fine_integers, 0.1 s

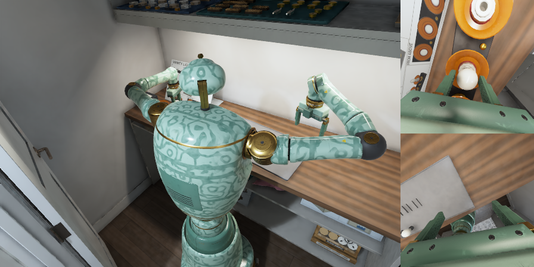R 370 -335 1087, -2 0 -100, -39 -92 1, 110. L 475 503 944, 0 -1 -100, -100 -9 0, 53. Base. Camera -541 -443 1772, 62 48 -63, 54 -83 -10
37033,-33536,108706,30726,-6261,-291,11000,47487,50275,94364,23159,-21055,92,5314,0,0,0

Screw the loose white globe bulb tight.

37017,-33541,108721,30732,-6259,-286,11000,47445,50285,94368,27407,-15183,53,5314,5,22,2
